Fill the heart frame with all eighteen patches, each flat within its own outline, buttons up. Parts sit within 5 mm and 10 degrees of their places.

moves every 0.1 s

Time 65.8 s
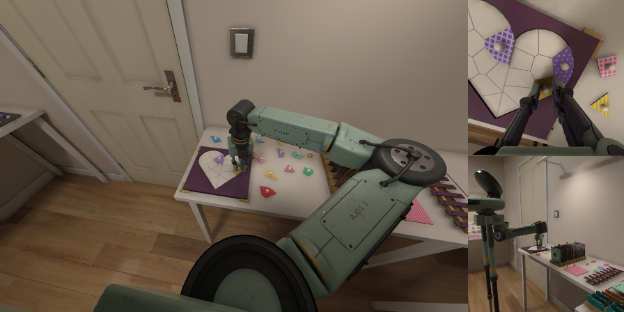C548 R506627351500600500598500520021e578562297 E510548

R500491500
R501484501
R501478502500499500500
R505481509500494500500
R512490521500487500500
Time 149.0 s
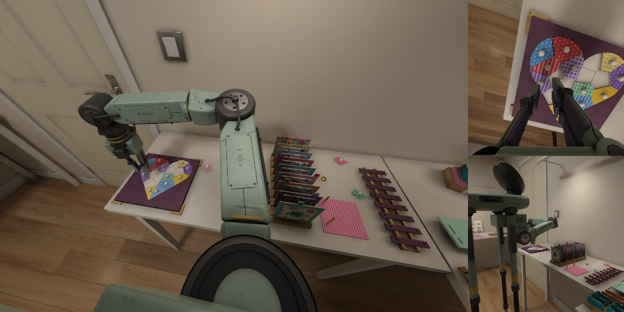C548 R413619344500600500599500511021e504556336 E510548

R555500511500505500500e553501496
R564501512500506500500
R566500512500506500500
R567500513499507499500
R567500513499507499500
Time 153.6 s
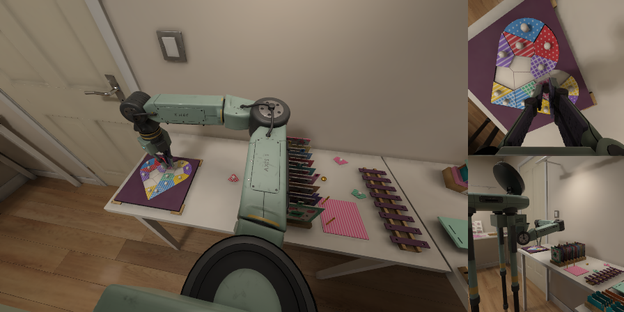C548 R433622350500600500562500578010e522561335 E510548

R501512500500500500500
R500507500
hold
hold
hold
R500502500500498500500
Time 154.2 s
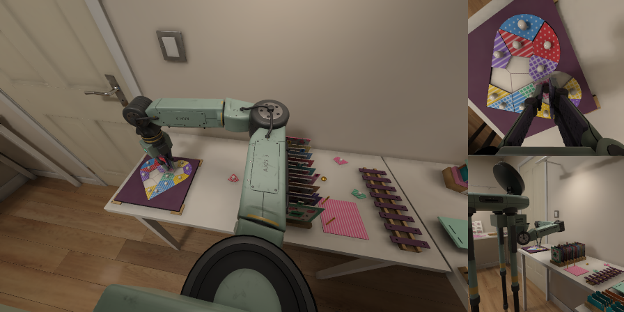C548 R433624350500600500562500578010e522563335 E510548

R500504500500497500500
R500506500
R500506500500499500500
R499505499
R498503499
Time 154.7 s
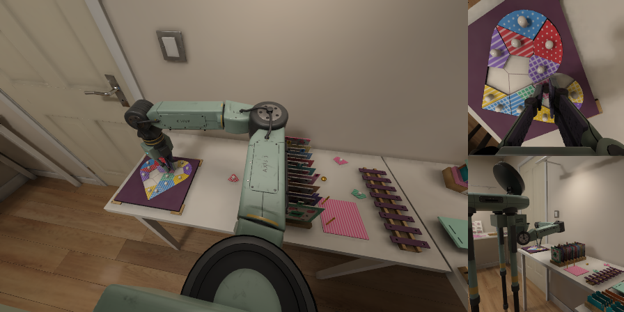C548 R433627349500600500560500580010e522564336 E510548

R499502499
R500502499
hold
hold
R500501500500500500512
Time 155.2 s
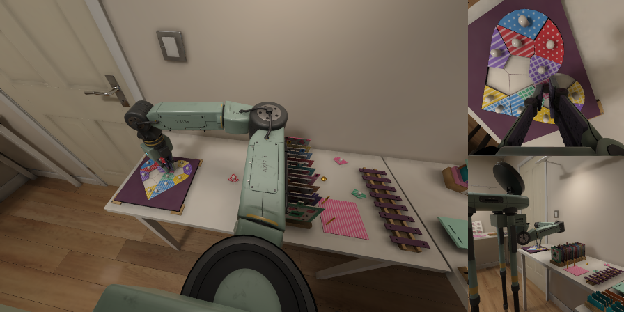C548 R433628349500600500560500580010e522564336 E510548

hold
hold
hold
hold
hold
R500496500
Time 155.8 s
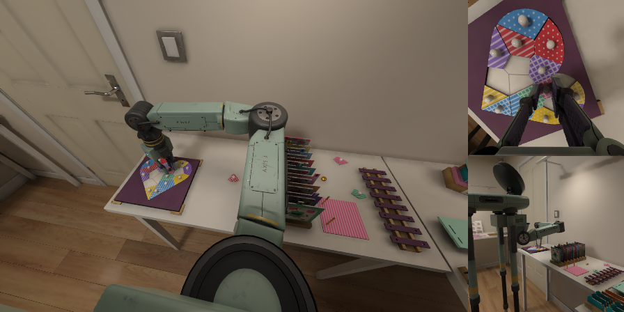C548 R433628349500600500560500580022e522565336 E510548

R500491500e500499500
R501484500500498500500
R504477500500496500500
R514479498500488500500
R528489497500477500500
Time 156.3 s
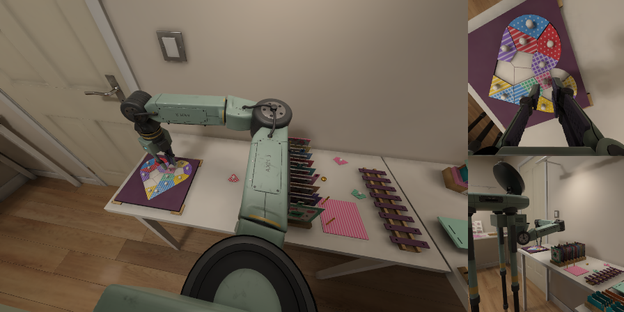C548 R435619349500600500552500585022e525562335 E510548

R539497496500468500500
R546500495500463500500
R549500494500459500500
R549500494499459499500
R550500494499458499500e544514477
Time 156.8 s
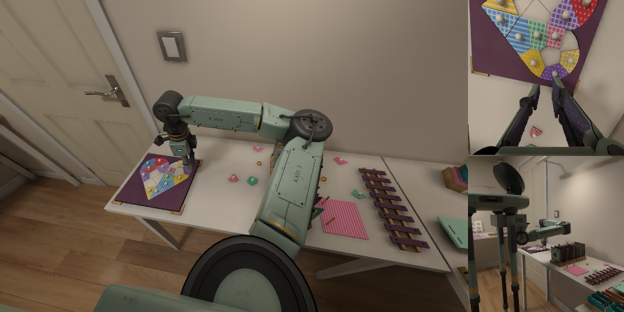C548 R459619346500600500487499599022e547565326 E510548

R548500494500459499500e540516476
R549501494500458499500e541516472
R549501494499458499500e539511469
R549500494499458499500e537495464
R547500494500460499500e533493463
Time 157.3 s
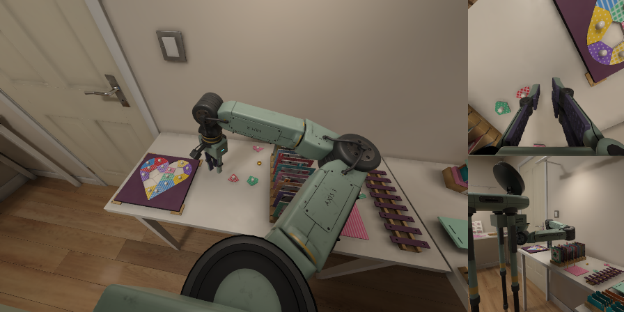C548 R486618343500600500421499562022e569570310 E510548

R541500495500465499500
R530501497499474500500
R518505499499484500500
R508511499500493499500
R502514500500498499500
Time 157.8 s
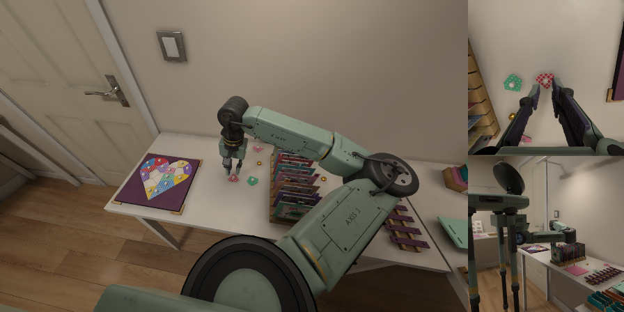C548 R500621341500600500403500525022e578573299 E510548

R500512500
R500507500
hold
hold
hold
R500504499
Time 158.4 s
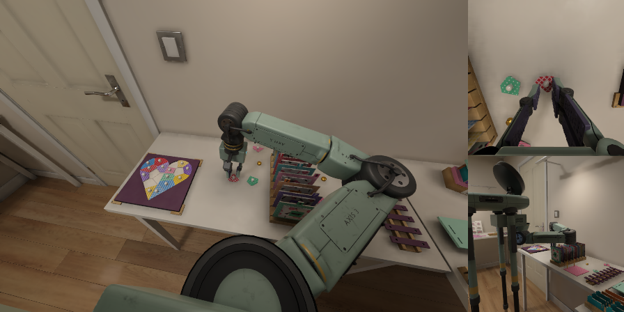C548 R500624341500600500403500525022e579575298 E510548

R500509498
R500511498
R501510499
R500508500
R500505500
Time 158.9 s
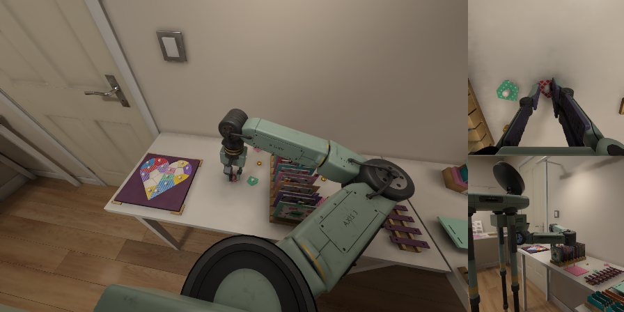C548 R500629340500600500403500525022e579577298 E510548

hold
R500501500
hold
hold
R500500500500500500485
hold
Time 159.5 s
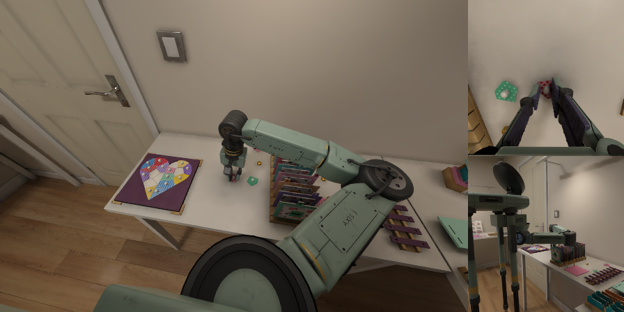C548 R500630340500600500403500525018e579578298 E510548

hold
hold
hold
hold
R499499500500501500496
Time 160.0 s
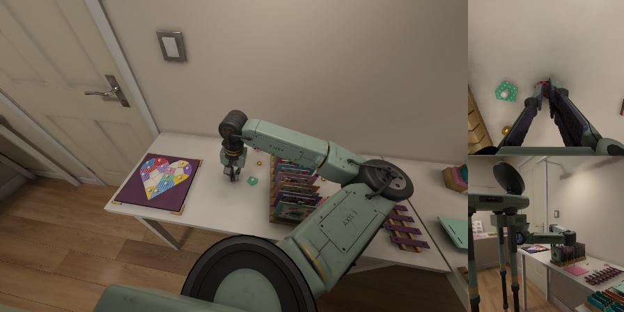C548 R500630340500600500403500525010e579578298 E510548

R497494501500503500500
R492487502500508500500
R482476505500519500500
R471469508500530500500
R463475509500538500500
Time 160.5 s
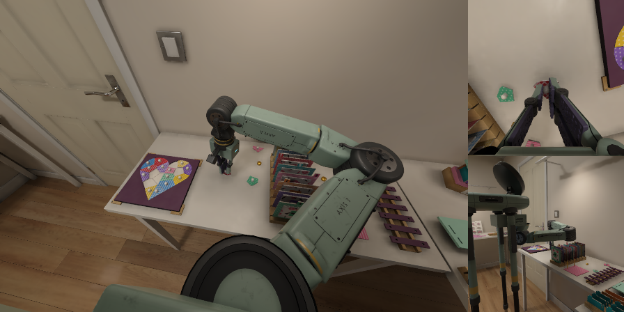C548 R491619343500600500417500556009e574571305 E510548

R460488510500541500500
R460496510500542501500
R460499510501542501500
R459500510501543500500
R459500511500542500500
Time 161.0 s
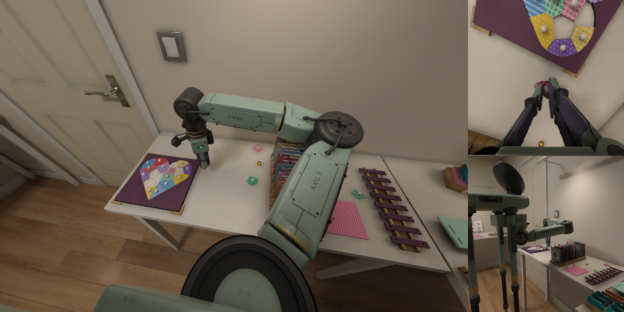C548 R469617348501600500480500598009e556561320 E510548

R459501511500543501500e465492521
R461500510501542501500e466494518
R460500510501543500500
R460500510501543500500
R461500510501542501500
